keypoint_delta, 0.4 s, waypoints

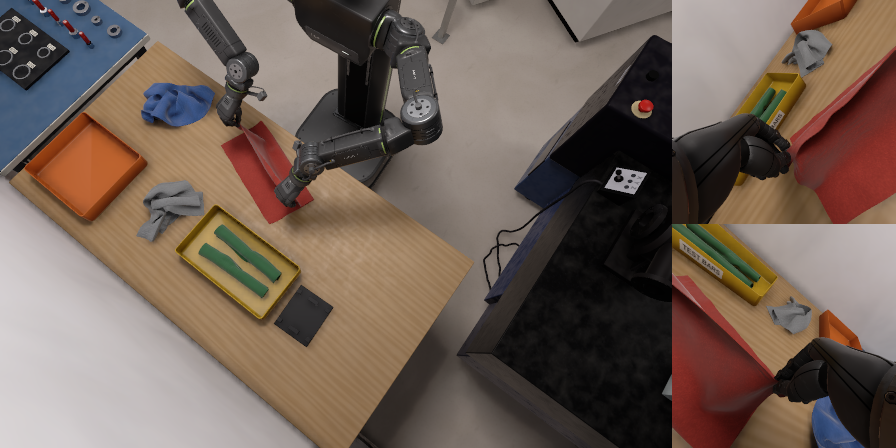R -311 1159 671, 6 100 5, -74 7 -67, 0, tips 12 36 104, 18 41 105, 4 42 106, -10 38 102, -23 40 91. L -143 1177 437, 6 100 4, 85 -7 53, 0, tips 13 -46 100, 19 -51 107, 4 -34 100, -11 -39 102, -23 -40 92. Base. Camera 2095, 0 96 28, 100 0 0

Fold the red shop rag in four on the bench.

R466550480503499504503499504t506538475i496477487m500488493r500501500l499500500 L471538484503499501503499501t505476482i497527487m500499501r500500500 B500500500
